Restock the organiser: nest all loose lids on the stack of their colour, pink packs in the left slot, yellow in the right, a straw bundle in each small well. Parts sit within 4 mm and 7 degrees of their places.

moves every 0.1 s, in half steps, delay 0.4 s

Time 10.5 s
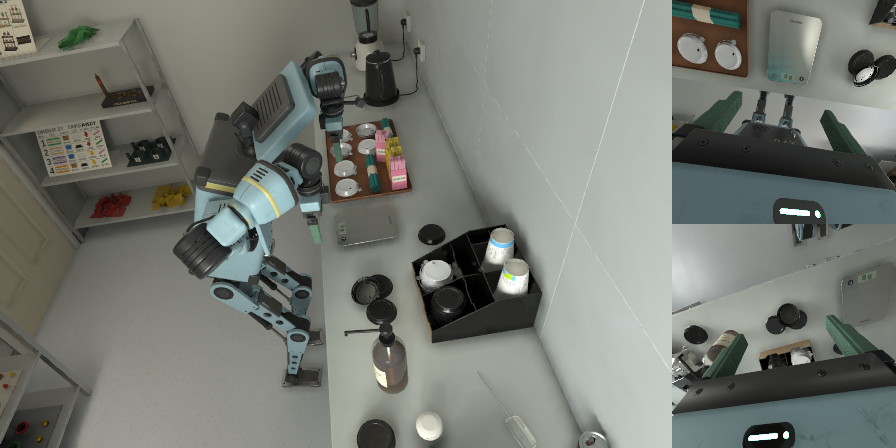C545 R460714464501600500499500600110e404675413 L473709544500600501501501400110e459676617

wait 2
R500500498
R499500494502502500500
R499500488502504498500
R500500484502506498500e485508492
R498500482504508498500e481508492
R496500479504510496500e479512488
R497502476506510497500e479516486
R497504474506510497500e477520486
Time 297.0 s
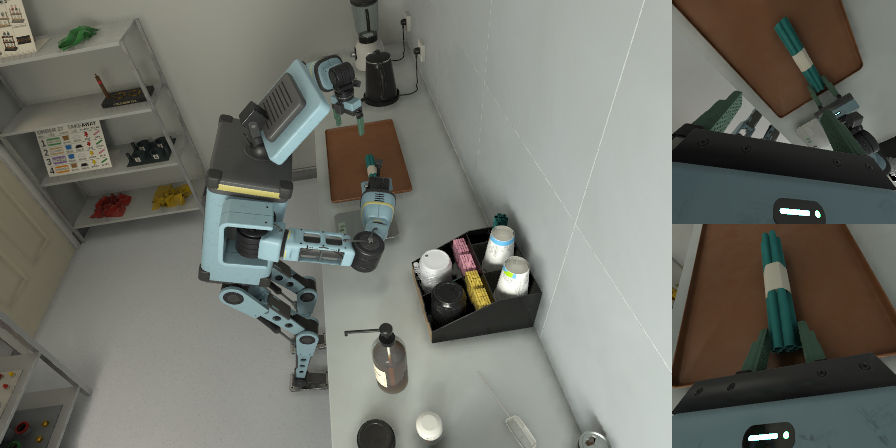C545 R498791593494562578600500508039e487755474 L479736613500600500570500429110e435707671

R500494500
R500484500
R502468498500500498500
R505458490499498494500
R517446474496496485500
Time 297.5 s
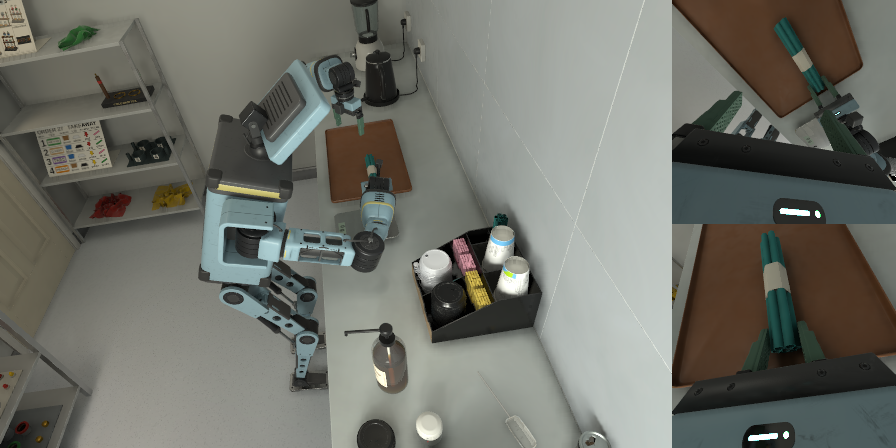C545 R498791593494562578600500508038e487755474 L479736613500600500570500429110e435707671

R527436457491492475500
R539432436486486462500e515426453
R549432419483482454500e510420445
R554432409479478452500
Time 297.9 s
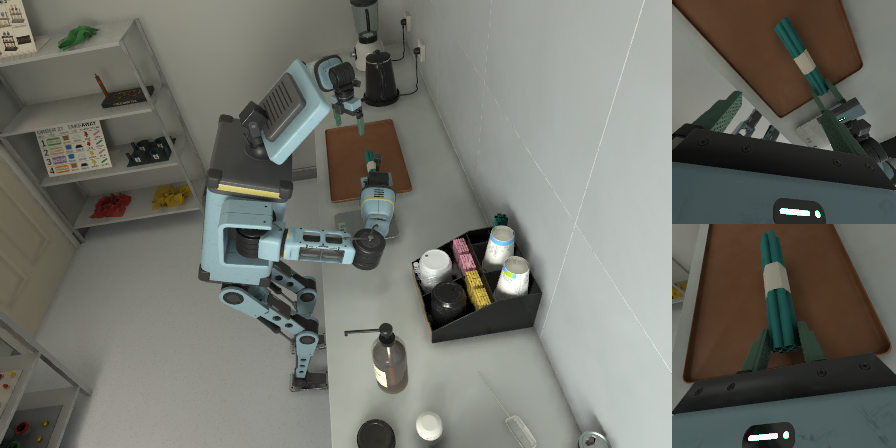C545 R498784591495563578600497509038e488751473 L479736613500600500570500429110e435707671

R558428408477476449500
R556432407473476451500
R556430407471476453500
R558430408470474457500
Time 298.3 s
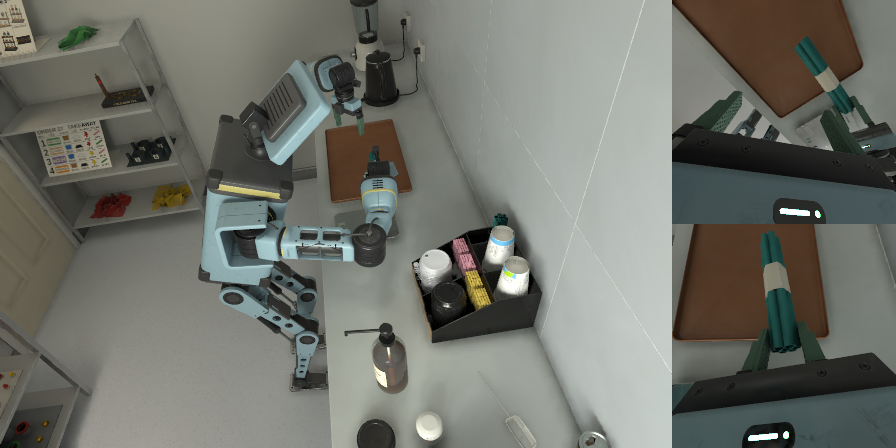C545 R508769576507571570593470521038e491737464 L479736613500600500570500429110e435707671

R558430406468474458500
R560428406466474458500e478440461
R558428406464472460500
R556430405462472462500
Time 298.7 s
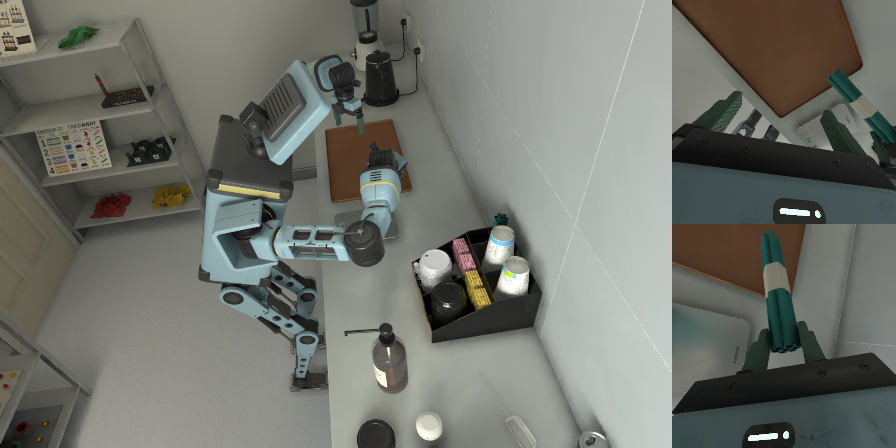C545 R520753556523579557571446545038e489722451 L479736613500600500570500429110e435707671

R556428405460472464500
R556426405457472467500
R554428405455472469500
R554428405455472471500
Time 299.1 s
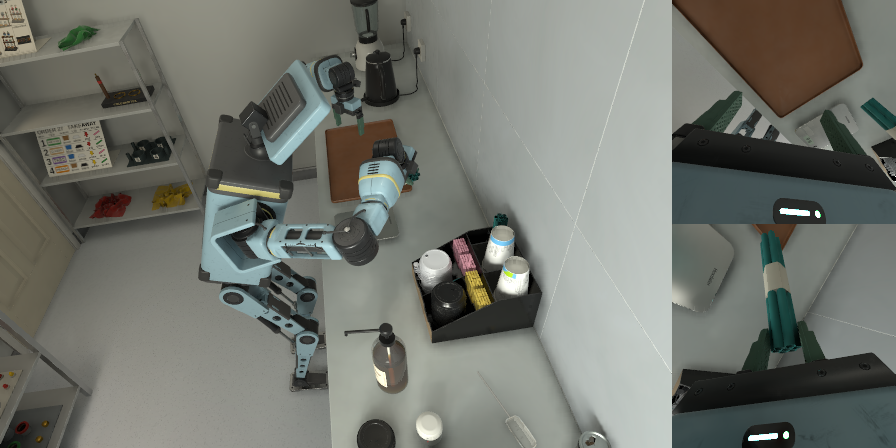C545 R532737535537583542542445572038e484710443 L479736613500600500570500429110e435707671

R554428407454472475500
R549434415456476479500e482464496
R542444428462480482500e484466498
R530458449473484487500
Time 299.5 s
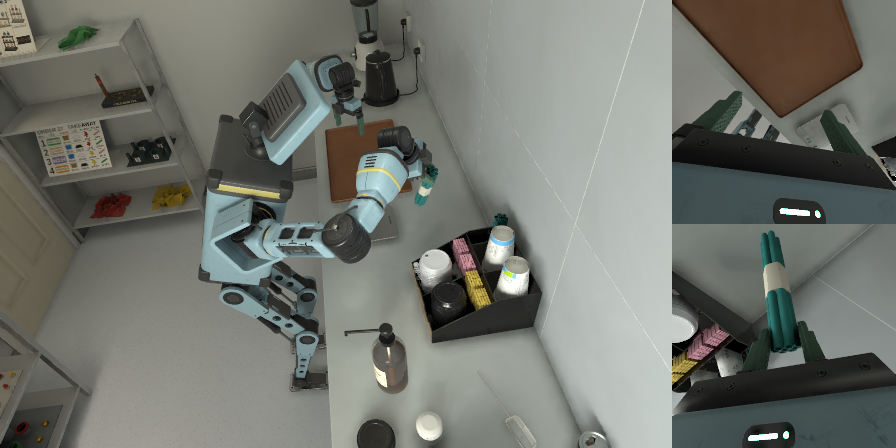C545 R544721514551583524513465593038e480701438 L479736613500600500570500429110e435707671

R519474468483490492500
R510488485
R502496496496500498500
hold
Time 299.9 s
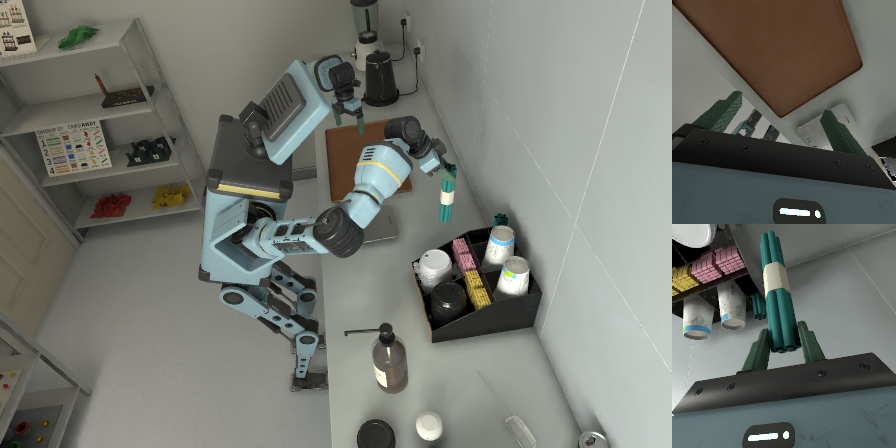C545 R553708496560580509493494600038e476694436 L479736613500600500570500429110e435707671

R500500502500500500500
hold
hold
R505500492
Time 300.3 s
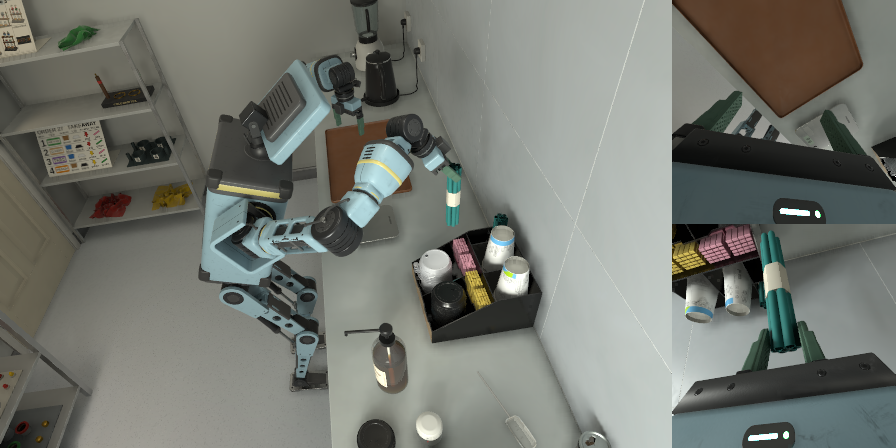C545 R555706493562579506490500599038e475693436 L479736613500600500570500429110e435707671

R514500481
R526498463
R535498451
R545500451
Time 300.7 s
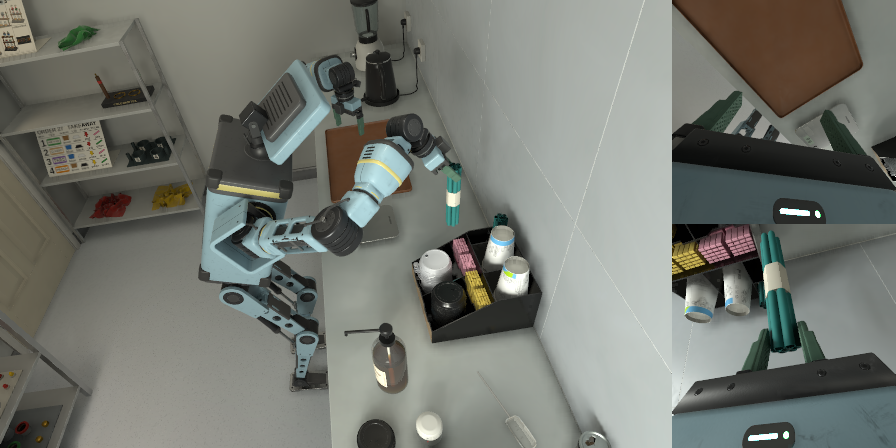C545 R555706493561579506490500599038e475693436 L479736613500600500570500429110e435707671

R553504457
R551510473
R543514491
R530516501
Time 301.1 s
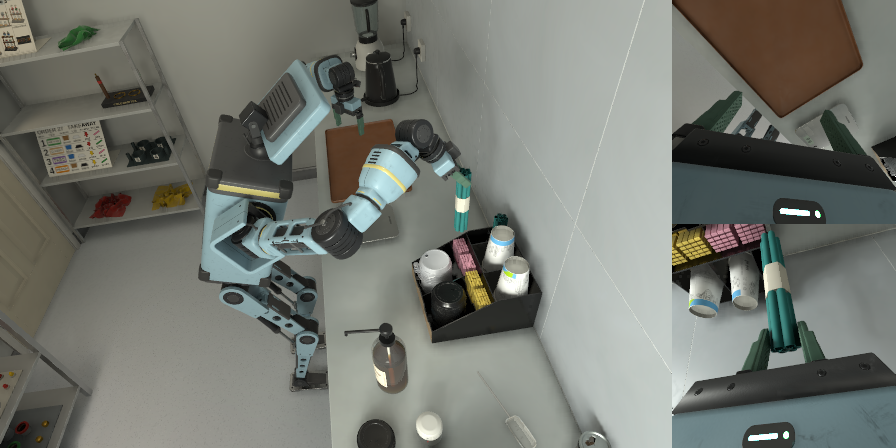C545 R561705485561579506490500599038e475694435 L479736613500600500570500429110e435707671

R519516506
R511512507
R503512506
R499514506
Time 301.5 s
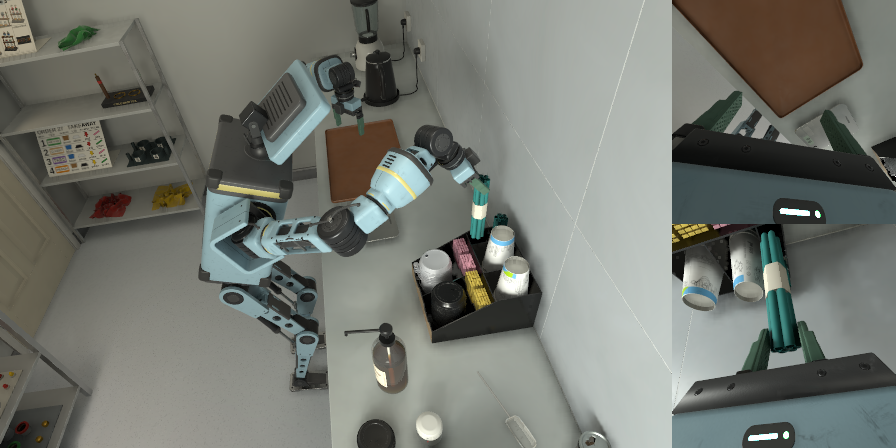C545 R572708480561579506490500599038e478696439 L479736613500600500570500429110e435707671

R500518504
R500526500
R500538498
R500550498
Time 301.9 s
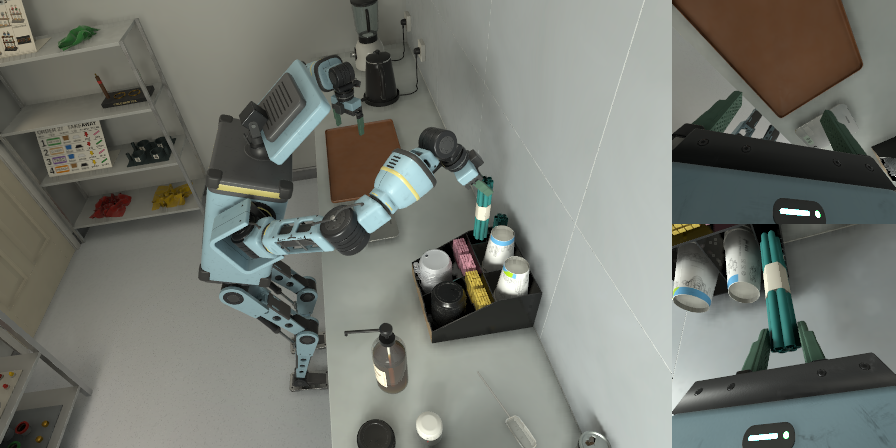C545 R574711481561579506490500599038e479697441 L479736613500600500570500429110e435707671

R500560498502500500500
R498566500
R498570500
R500570500
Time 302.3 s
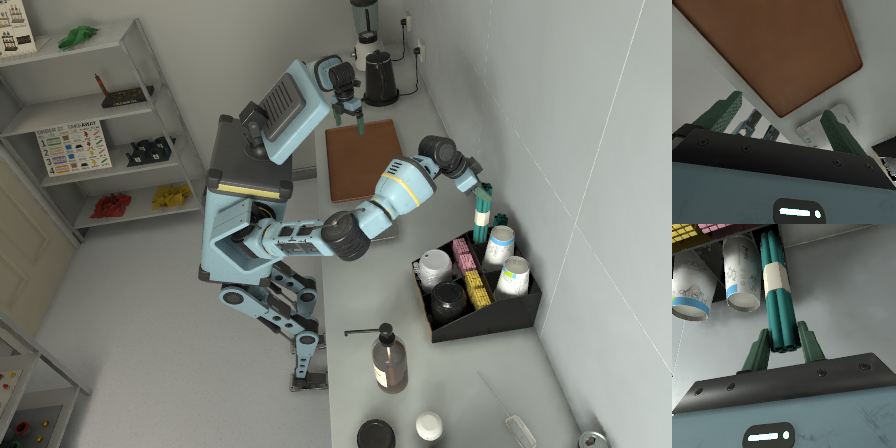C545 R574718482561579506490500600038e480700439 L479736613500600500570500429110e435707671

R500570500
R498564500
R498552500
R500536500
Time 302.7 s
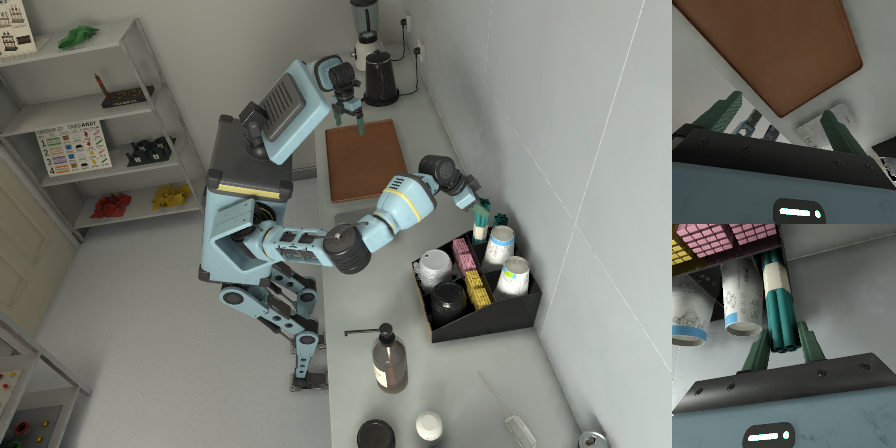C545 R574732481562578507490500599038e479707434 L479736613500600500570500429110e435707671

R500526500e500504498
R500514500
R500508500500500500507
hold
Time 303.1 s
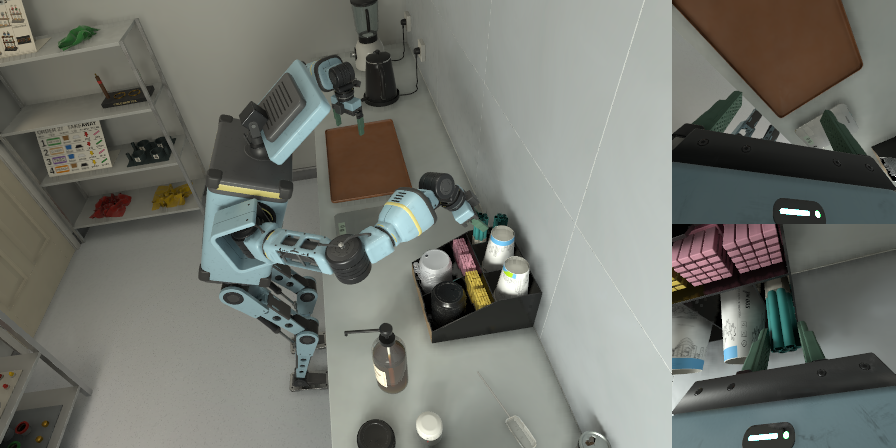C545 R573745481562579507490500599038e479713431 L479736613500600500570500429110e435707671

hold
hold
hold
hold
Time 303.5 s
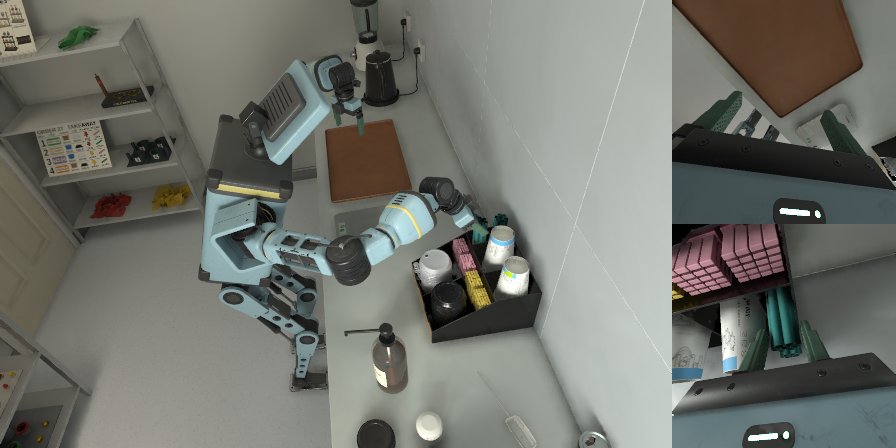C545 R574748481562578507490500599045e479714431 L479736613500600500570500429110e435707671

hold
hold
hold
hold
hold
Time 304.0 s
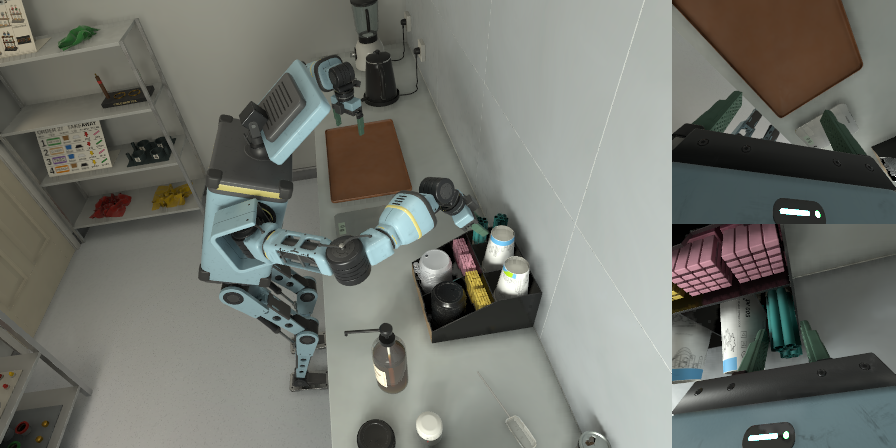C545 R574748481562579507490500599045e479714431 L479736613500600500570500429110e435707671

R496492500
R492484499
R484468498
R478456498
R477446492500502502500
R480446484502504504500
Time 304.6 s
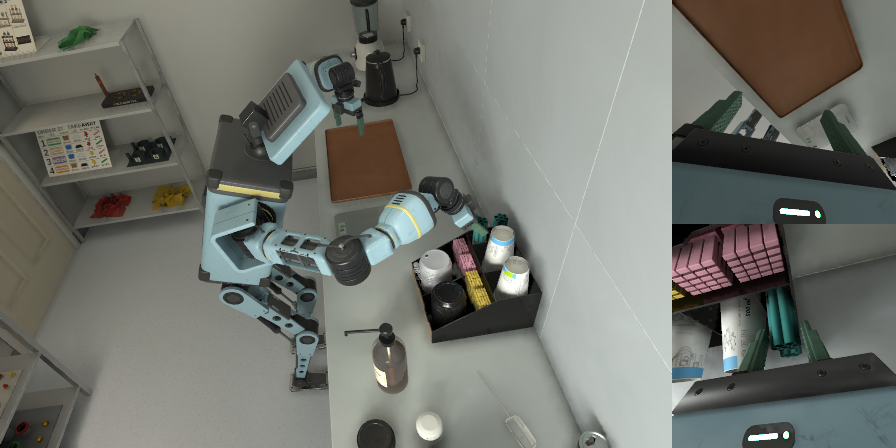C545 R573747481562578507490500599045e479713431 L479736613500600500570500429110e435707671

R492452465507508507500
R502462440513514509500
R509474412517522514500
R507484394520526516500
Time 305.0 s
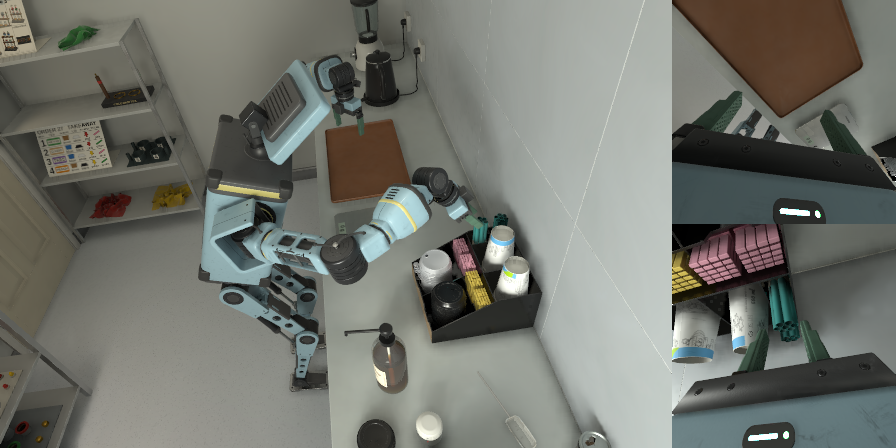C545 R568737480561579506491499600045e477710429 L479736613500600500570500429110e435707671

R494488385522528518500
R476490381520528518506
R458488383518528518500
R446490388518528518510e456498455
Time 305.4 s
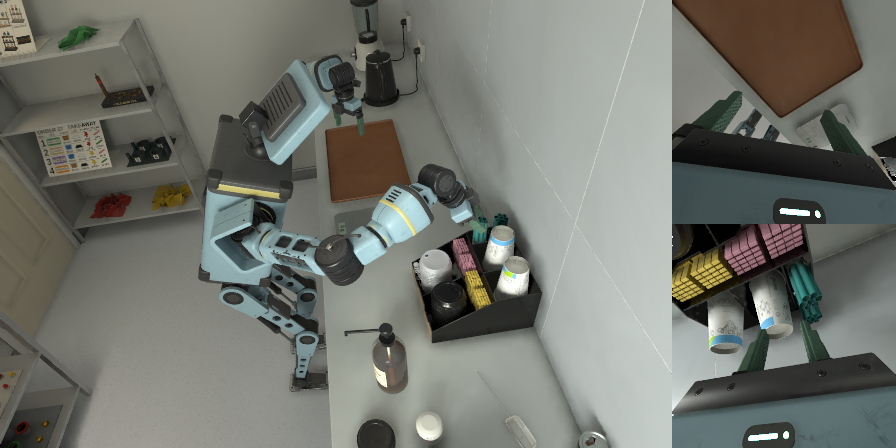C545 R569730465555583507504489599045e475707426 L479736613500600500570500429110e435707671

R437490391516530518500e454496455
R433490394516528518510e458498459
R427490396516528518500
R420492399514530520511
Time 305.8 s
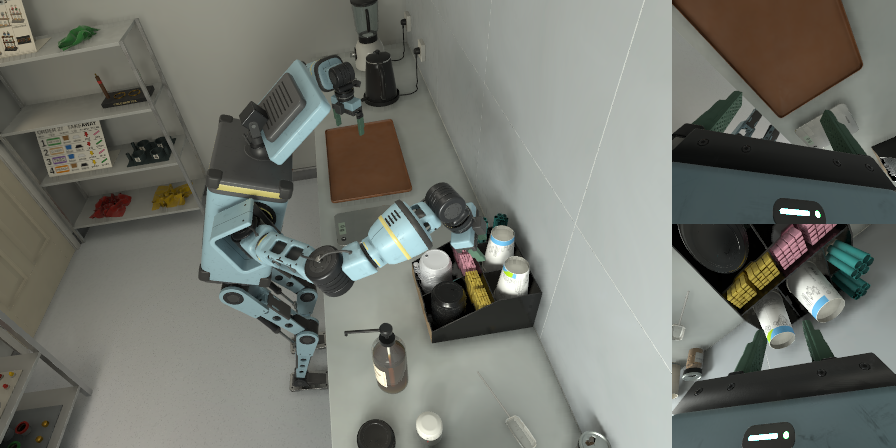C545 R562727440545589511527475593058e469708419 L479736613500600500570500429110e435707671

R416486405512530519500
R411490408512530521511
R409490414512530521500
R406494418510532521508
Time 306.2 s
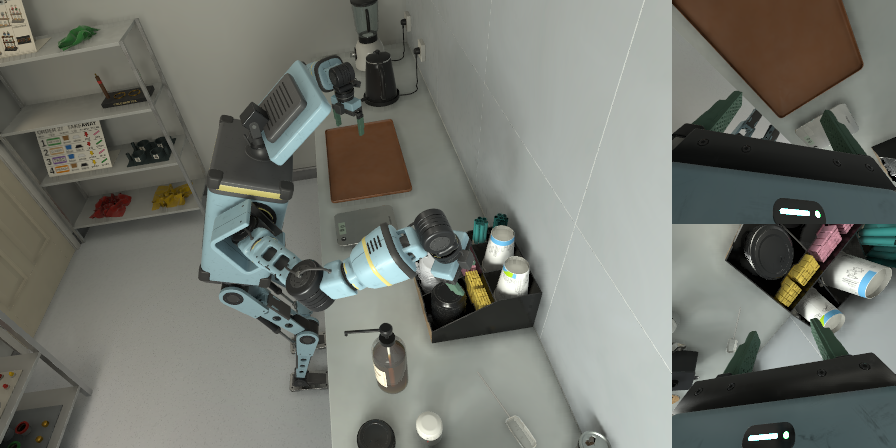C545 R546725417536592513550469581078e459708409 L479736613500600500570500429110e435707671

R407508426510532521500
R409526432508530519506
R418552439506528519500
R428572442506526519500
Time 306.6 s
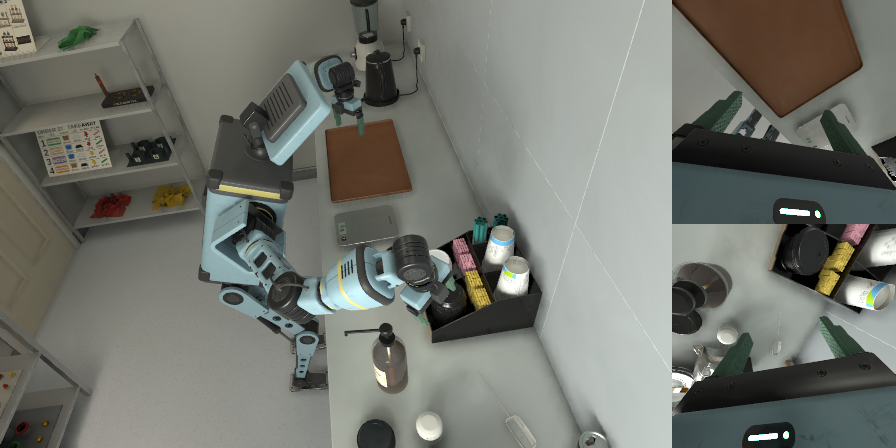C545 R526723397525596516571471564100e449709402 L479736613500600500570500429110e435707671

R436588441506524519500
R442594438504524517500
R451596434504524515500
R455596433504522515500
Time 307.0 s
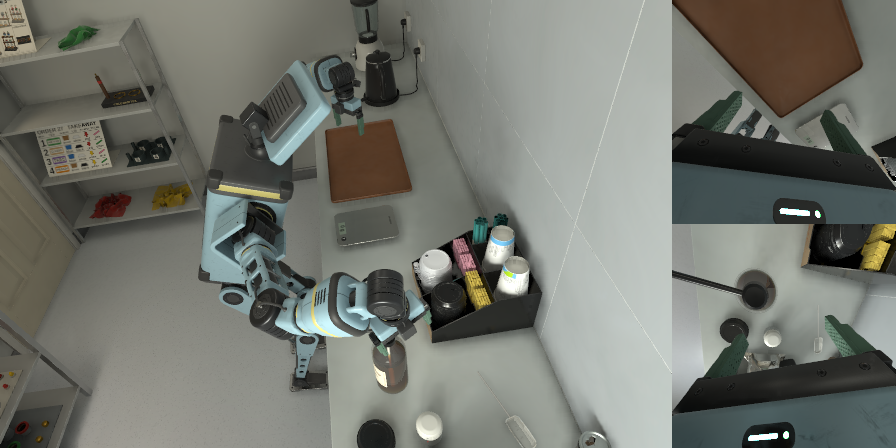C545 R507731383515597517587479544108e438714396 L479736613500600500570500429110e435707671

R459600435503520514500
R462602440501520514500
R469596450501518512500
R476582461501512508500
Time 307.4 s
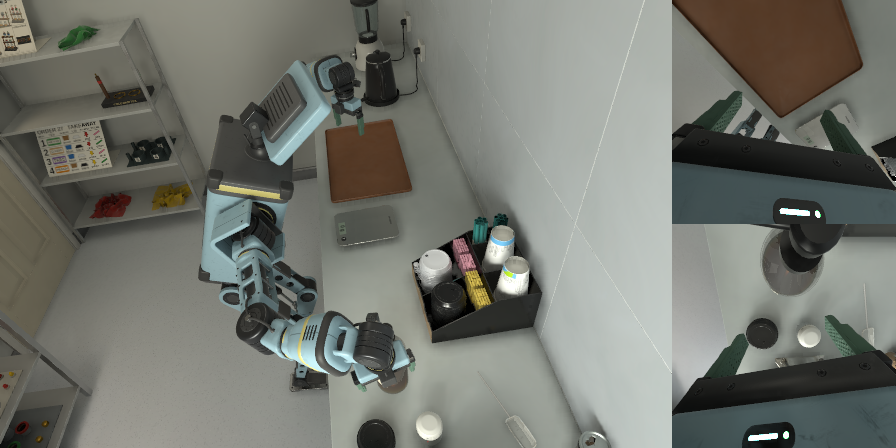C545 R495751369506598520596489527108e428722392 L479736613500600500570500429110e435707671

R485558474499508506500
R490538483
R497516494
R498504498500502500500
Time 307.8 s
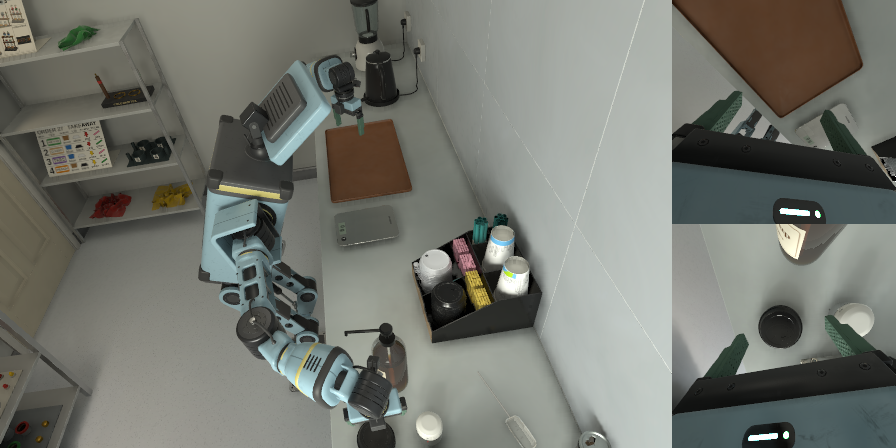C545 R487773357499598521599498513108e426726392 L479736613500600500570500429110e435707671

R500500500
hold
R502502502500498500497
R500506502500498500496
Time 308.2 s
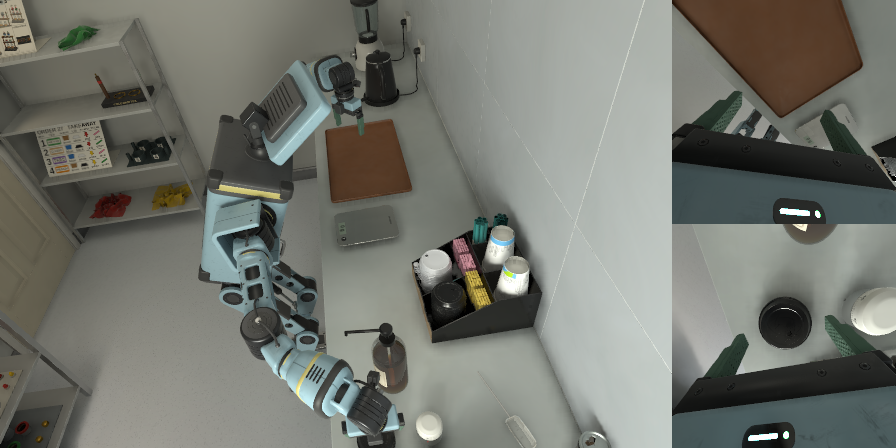C545 R486780354497598521599500511108e428727392 L479736613500600500570500429110e435707671

R500514500
R498528500
R498540500
R498542500
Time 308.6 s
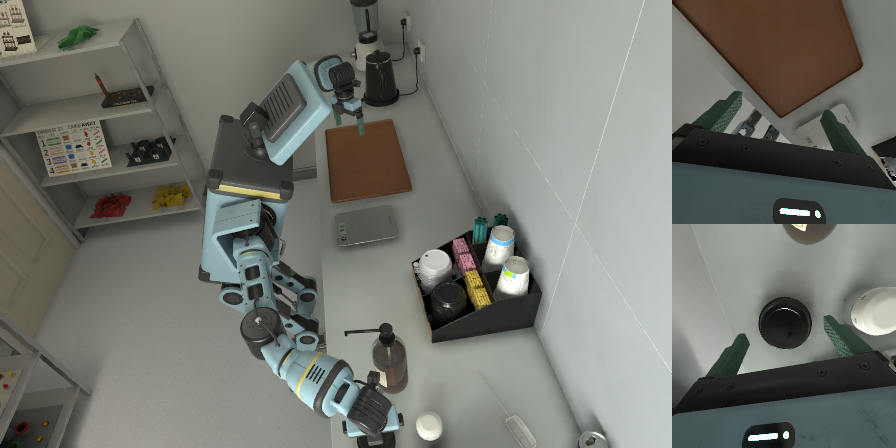C545 R486780354497598521599500511104e428727392 L479736613500600500570500429110e435707671

R498542500
R500534502
R500524502
R500516500
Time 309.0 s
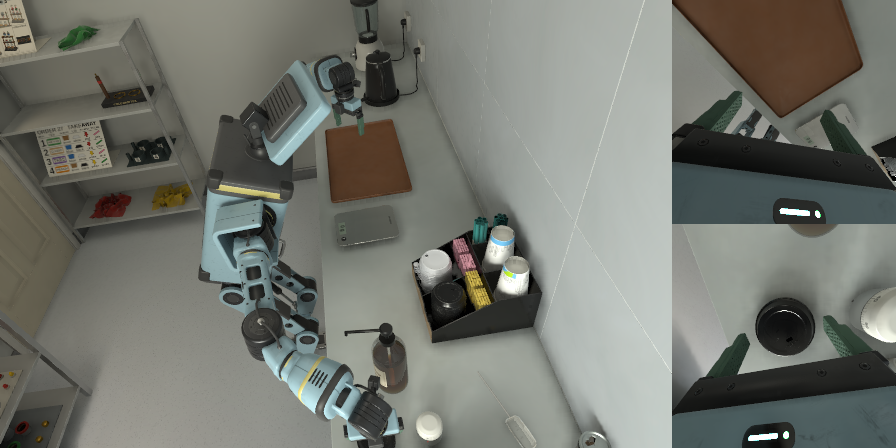C545 R485787354497598521599500511104e427728392 L479736613500600500570500429110e435707671

R500510500
hold
hold
R500500500500500500497
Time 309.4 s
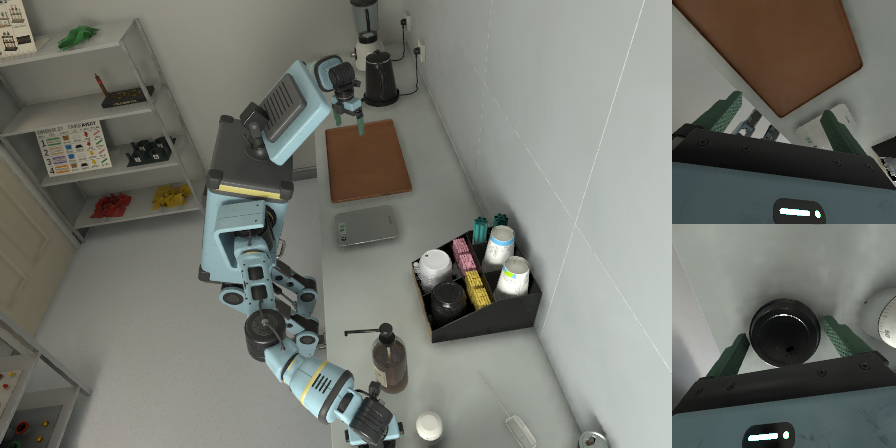C545 R485794354497598521599500511104e428729392 L479736613500600500570500429110e435707671

hold
R500500500500500500496
hold
R500500500500500500497
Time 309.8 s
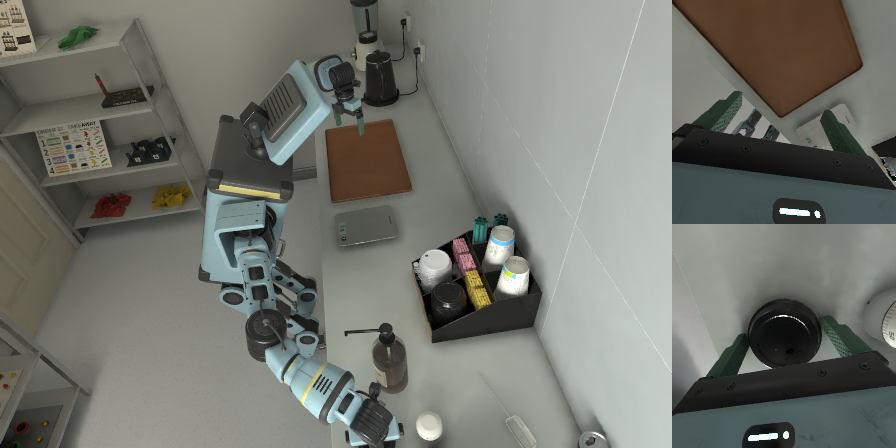C545 R485794354497598521599500511104e428730392 L479736613500600500570500429110e435707671

hold
R500500498500500500497
hold
R500500500
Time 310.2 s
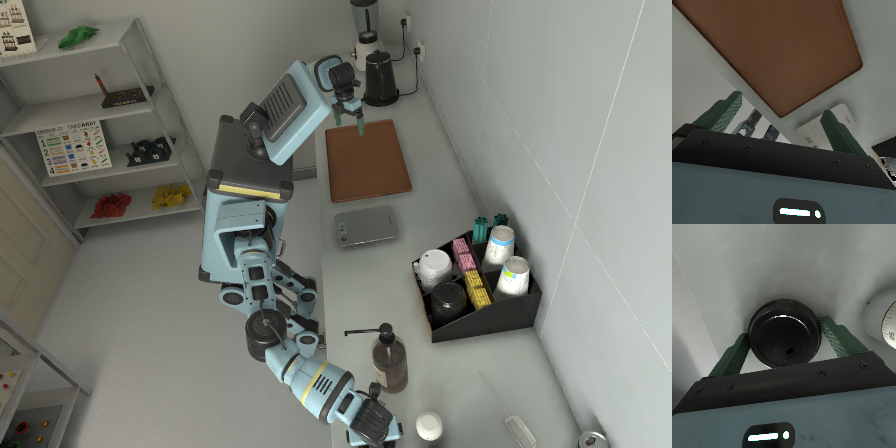C545 R485794354497598521599500511096e428730392 L479736613500600500570500429110e435707671

hold
hold
hold
hold
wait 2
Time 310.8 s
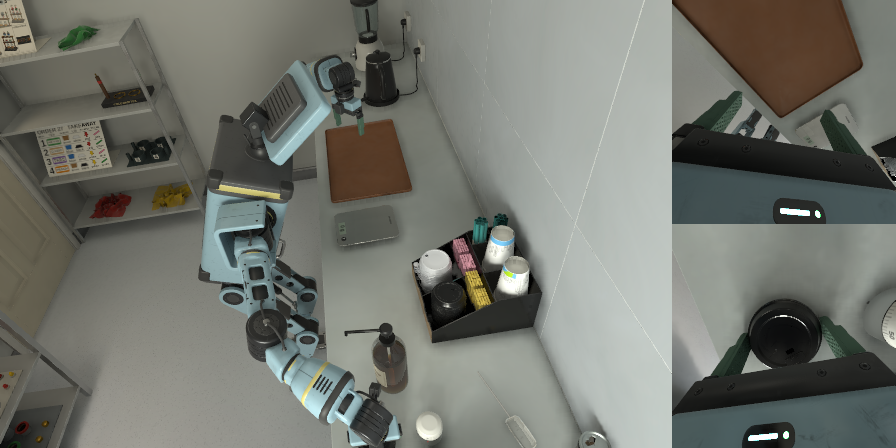C545 R485794354497598521599500511095e428730392 L479736613500600500570500429110e435707671

hold
hold
Re496510500 Le502500500
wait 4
Re500498502
hold
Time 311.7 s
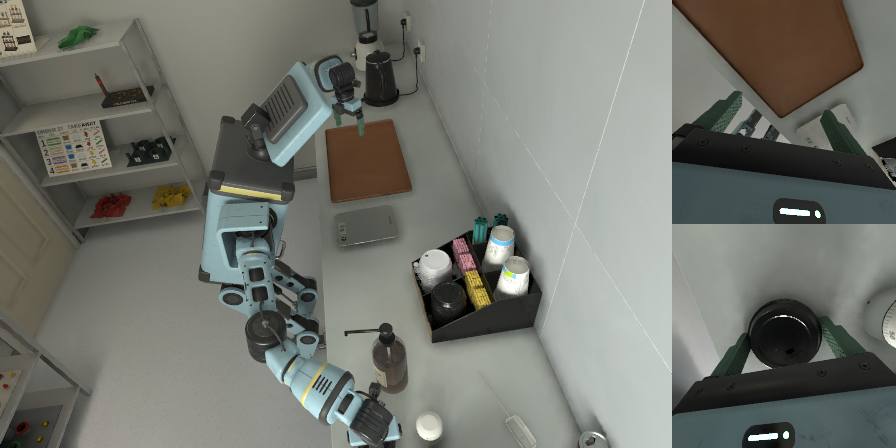C545 R485794354497598521599500511095e428731392 L479736613500600500570500429110e435708671

Re500500502
R500502500e500502502
Re500502502
Re496504502
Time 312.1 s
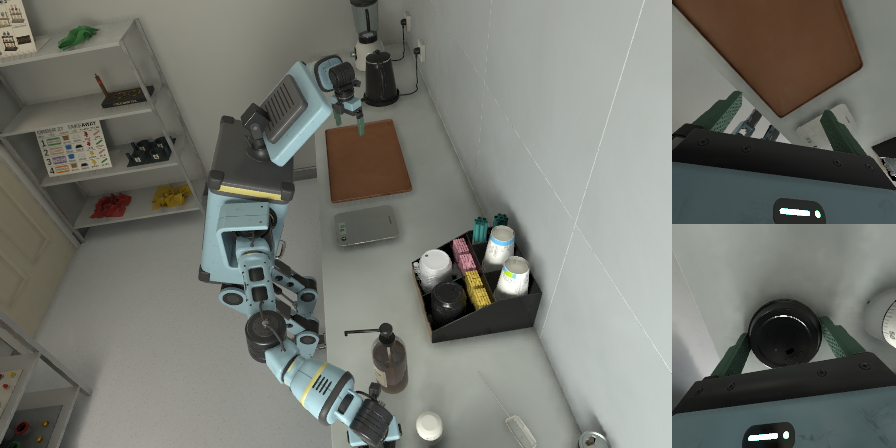C545 R485794354498598521599500511095e428731392 L479736613500600500570500429110e435707671

Re496504502
Re496504502
Re496504502
Re500504502
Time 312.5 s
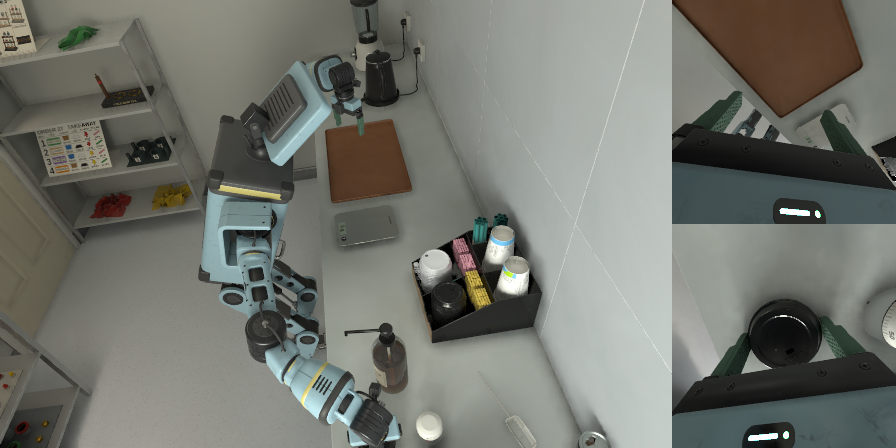C545 R485794354498598521599500511095e428731392 L479736613500600500570500429110e435707671

Re496506502
Re496548504 Le500500500
Re499556506
R494500497
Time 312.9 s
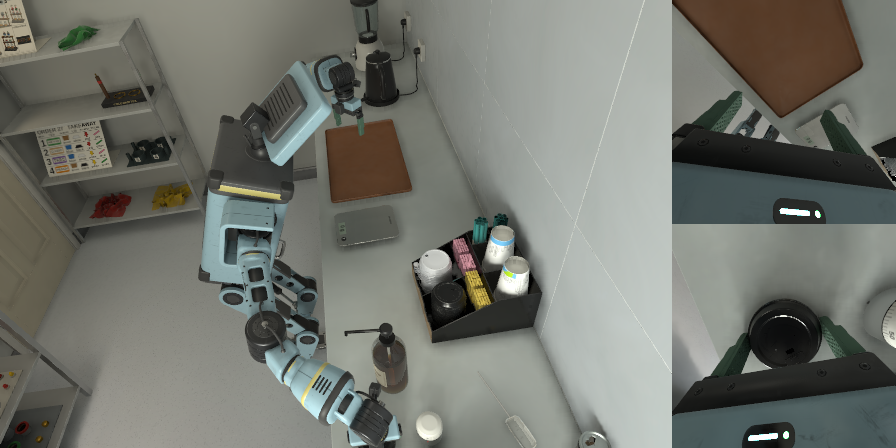C545 R485794354498598521599500511095e428731392 L479736613500600500570500429110e435707671

R485496492
R481482494
R484452498500506500500
R493424509500506498500
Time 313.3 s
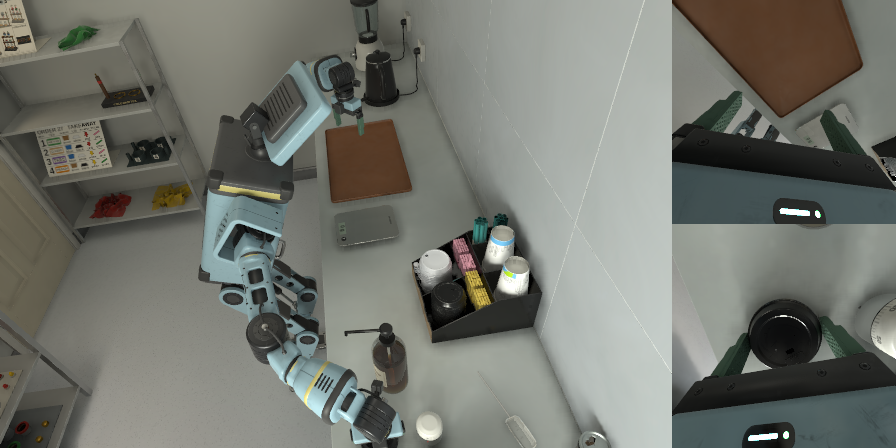C545 R487793355498598520599500513095e429733392 L479736613501600500570500429110e435707671

R500404522500508498500 L500500502
R501394530500510500500
R500388534500510500500e480430498
R502384536500510500500e481412506
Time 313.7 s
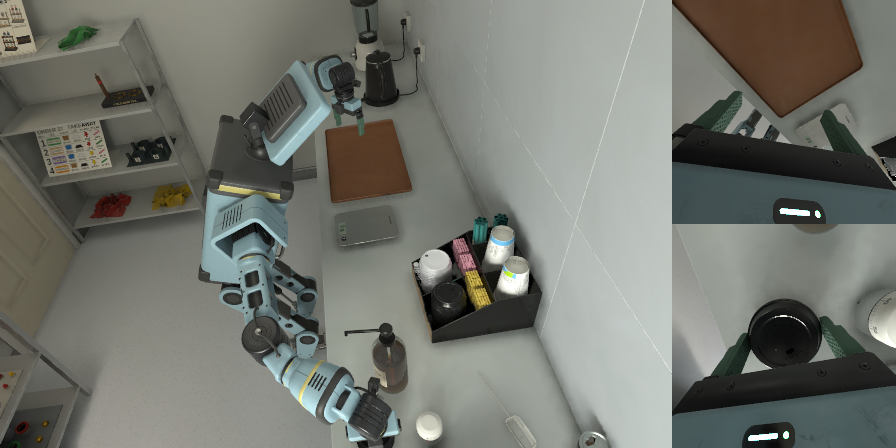C545 R485787355498598520600500510095e426736392 L479736613500600500570500429110e434707671

R502382538500510500500e486394515
R504382539500510500500e496404520
R506382539500512500500e502426520
R509390543502512500500e504436523
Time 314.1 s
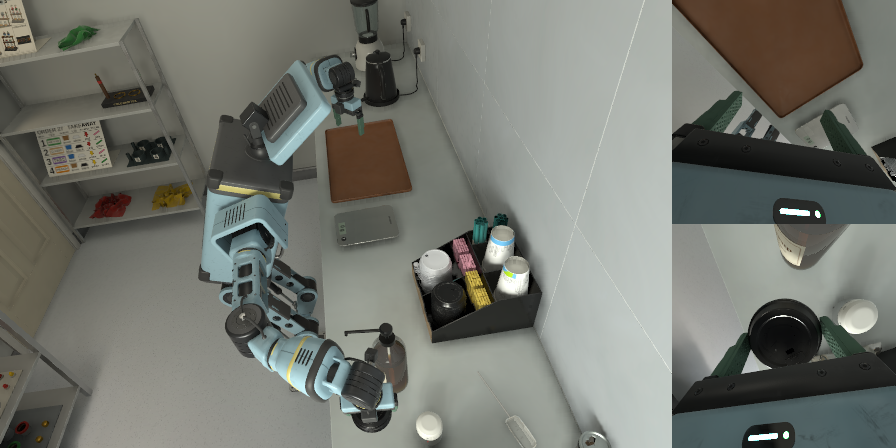C545 R485763361500598520600500503095e421721391 L479736613500600500570500429110e434707671

R513402552502514500500
R521420567500518500500
R532444582500522500500
R544466593500526500500
